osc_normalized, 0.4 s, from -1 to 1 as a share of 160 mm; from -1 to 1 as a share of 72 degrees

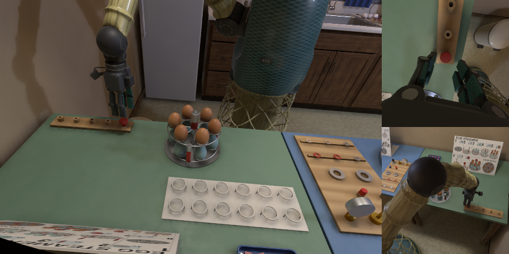R 701 -406 94, 0 1 -100, -98 -18 0, 48. Base. Camera 1211 59 541, -73 -28 -62, -41 91 6

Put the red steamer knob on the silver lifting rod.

[0.001, -0.041, -0.041, 0.000, 0.004, 0.031, 0.14, 0.000, 0.000, 0.000]
